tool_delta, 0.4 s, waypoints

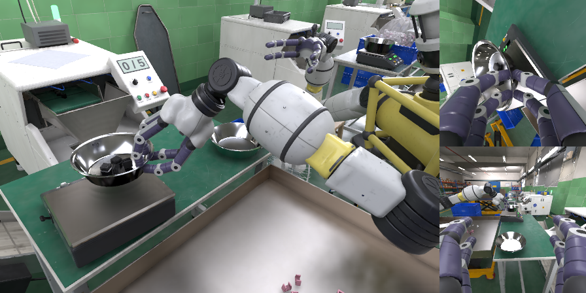R 337 333 1325, -71 7 -70, -70 -2 71, 202, tips 29 -117 235, 29 116 235, -29 116 235, -29 -116 235. L -184 480 684, -66 75 3, 75 66 -3, 1, tips 30 10 233, 29 -16 232, -29 -12 234, -29 12 233. Camera 680, 3 53 85, 100 -5 0

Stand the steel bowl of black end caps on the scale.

R500500500500500500500 L439522526500499499499t500490496i500516493m500523489r500480491
